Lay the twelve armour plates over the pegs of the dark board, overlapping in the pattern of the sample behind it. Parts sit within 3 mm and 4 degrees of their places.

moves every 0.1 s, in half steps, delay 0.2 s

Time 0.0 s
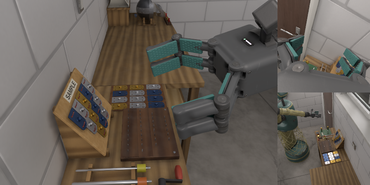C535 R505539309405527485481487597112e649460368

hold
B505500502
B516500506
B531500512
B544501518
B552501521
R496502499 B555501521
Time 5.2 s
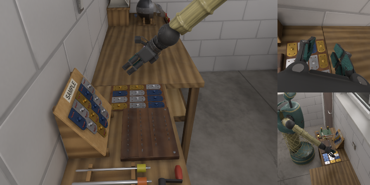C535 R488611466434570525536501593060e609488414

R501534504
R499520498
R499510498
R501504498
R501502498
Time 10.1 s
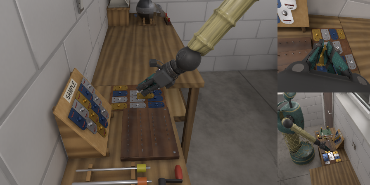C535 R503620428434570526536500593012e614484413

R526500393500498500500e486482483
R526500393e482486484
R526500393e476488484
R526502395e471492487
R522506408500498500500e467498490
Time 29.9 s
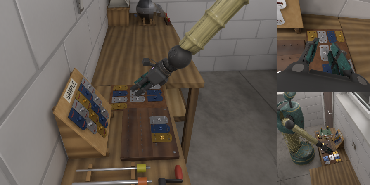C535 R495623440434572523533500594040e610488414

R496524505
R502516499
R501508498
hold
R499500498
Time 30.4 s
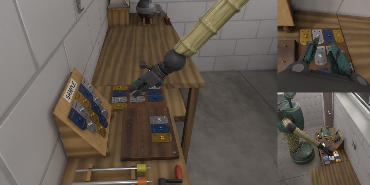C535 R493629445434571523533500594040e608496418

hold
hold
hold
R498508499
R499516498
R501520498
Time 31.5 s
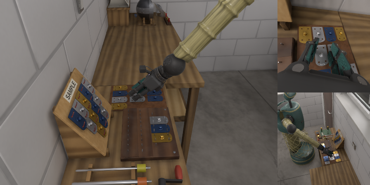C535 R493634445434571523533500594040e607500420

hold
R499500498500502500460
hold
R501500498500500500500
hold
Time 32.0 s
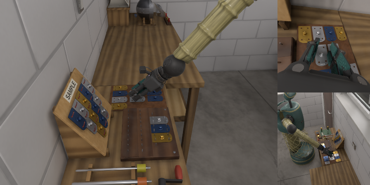C535 R493634445434571524534500594026e607500420

R500498500
hold
R499492498
R501478498
R502460494
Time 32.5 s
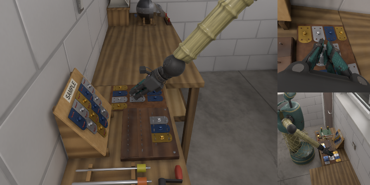C535 R493634445434571524534500594012e607500420

R502442486
R504442459e496434465
R511456424
R514478398
R515492390
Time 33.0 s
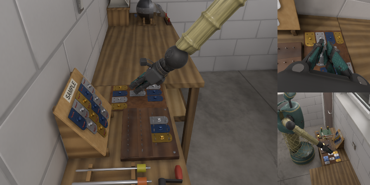C535 R494623439434571524534500594012e608490415

R517500390
R517502388e475476473
R515500388
R515498388
R515500390
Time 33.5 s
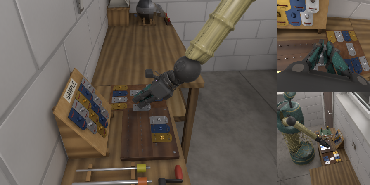C535 R498621410434571524534500594012e604481408

R515502390e458486473
R516504398e454490471
R512508414e458498479
R508514440
R504522468
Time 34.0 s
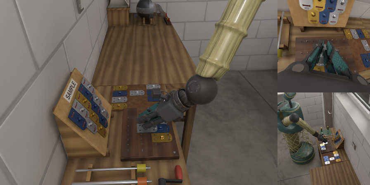C535 R502621381434571524534499594012e594476400

R502524486
R501516496
R500508500
hold
hold
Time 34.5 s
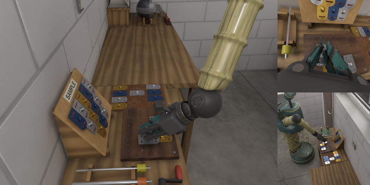C535 R503626375434571524534500594012e587480400

hold
R501504498
R502508499
R500512500
R500512500
R500510500
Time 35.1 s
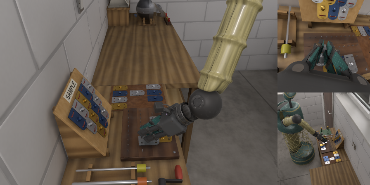C535 R503627375434571524534500594012e587482401

R501508498
R501508498
R500508500
hold
hold
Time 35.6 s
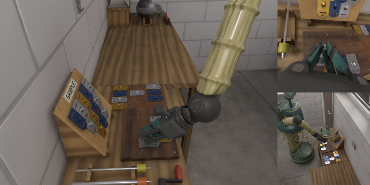C535 R503630375434571524534500594012e586485402

R500502500500500500528
hold
hold
hold
hold
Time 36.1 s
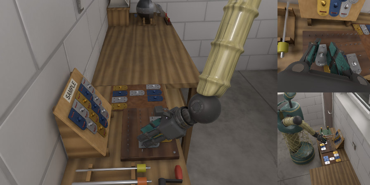C535 R503631375434571524534500594039e586485403

hold
R500494500e499488491
R500482500e504478487
R496470507
R487462521
R473466546
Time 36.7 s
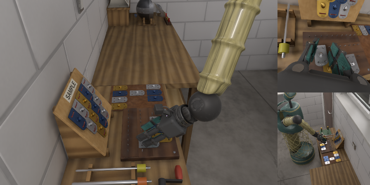C535 R503628375434571524534500594040e586483401

R460480569
R454492582e514504510
R453498586500498500500e507508511
R453498586e504514514
R452498588e504518516
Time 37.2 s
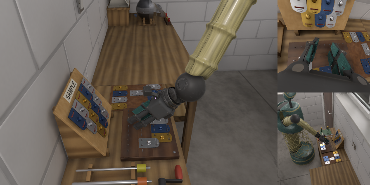C535 R494623391434571524534500594040e591479401

R453498586501500502500e500520515
R453500586e496524513
R453500586e494526513
R453498586500498500500e493528515
R458504575e489530515
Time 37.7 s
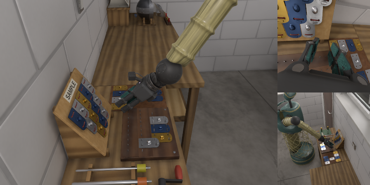C535 R482623415433571523533500595040e591484405

R466514563e487534515
R477524541e487536515
R488526519e492532514
R497522503e497524511
R501514498e500514506
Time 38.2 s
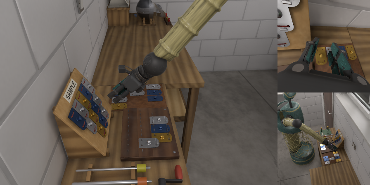C535 R473626431433571522531500595040e588492408

R501508498e499508504
Re499504502
hold
R501500498
hold
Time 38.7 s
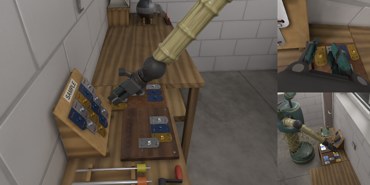C535 R473629432433571522532500595040e588496410

hold
R500508500
R500516500
R500520500
R500516500
R501512498
R501508498
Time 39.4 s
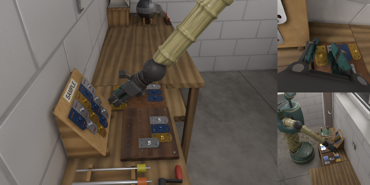C535 R473632432433571522532500595040e588498411

R500504500
hold
hold
hold
R500498500502500501460
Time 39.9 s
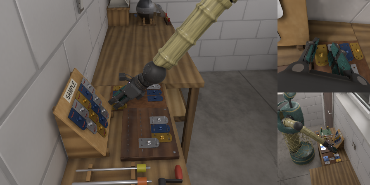C535 R473634432433571522532500595040e587500412

hold
R501500498
hold
hold
hold
R502494501
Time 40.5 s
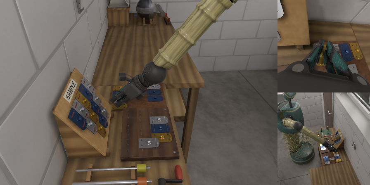C535 R473634432433570523532499595012e588500412

R506484500
R515466498e516466490
R527448494e525450487
R537444476500502500500e532442483
R547454449e531442480
R552472426e527450481
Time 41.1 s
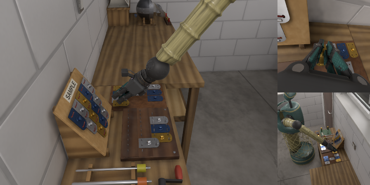C535 R476628431433570523532499595012e591494411

R551488413e517462484
R551500409e510472486
R549502408498502499500e506478487
R549502408e503482489
R549500408e500482487
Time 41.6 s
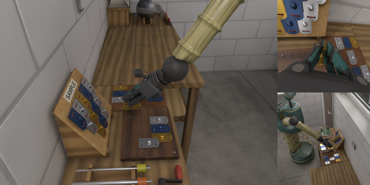C535 R489621412433570524533499594012e598482407

R545504415
R537510428
R523516451
R512522474
R505522489
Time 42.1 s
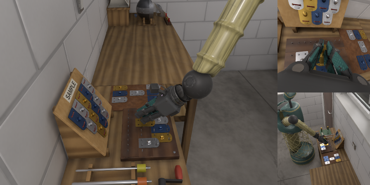C535 R501622390433570524534500594012e597479404

R501516496
R500508500
hold
hold
R498500499
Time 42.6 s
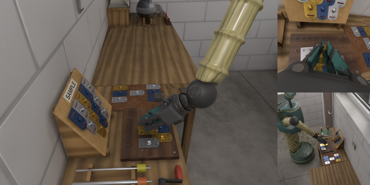C535 R503626386433570524534500594012e596483406

hold
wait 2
R501500498
R499502498
R498506499
R500510500e492504500
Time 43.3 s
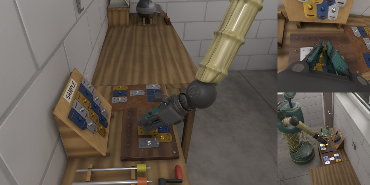C535 R503627386433570524534500594012e595484406

R500512500
R499510498
R501508498
R500506500
hold
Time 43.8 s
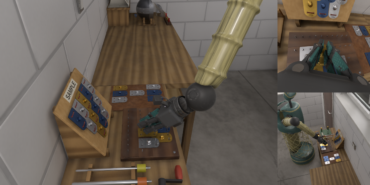C535 R503629386433571524534500594012e594485407

hold
hold
R499500498500500500528
hold
hold
hold
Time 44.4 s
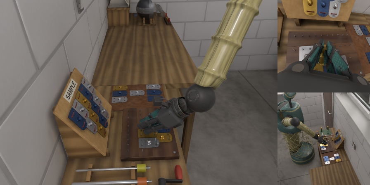C535 R503630386433570524534500594014e593486407

hold
hold
R500492500
R500480500
R503468511
R507462531
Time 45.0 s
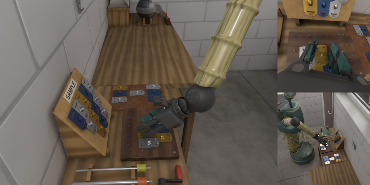C535 R503630386433570524534500594040e594486407

R511468560
R517482589500502500500e559488514
R519494604
R517498608501502498500
R520500606501504498500
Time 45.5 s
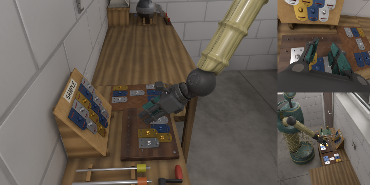C535 R505622398433570524534500594040e605480408

R520498606
R520498606500502500500e547514518
R520500606e539514516
R517506595501502498500e534522519
R514516577e527530521
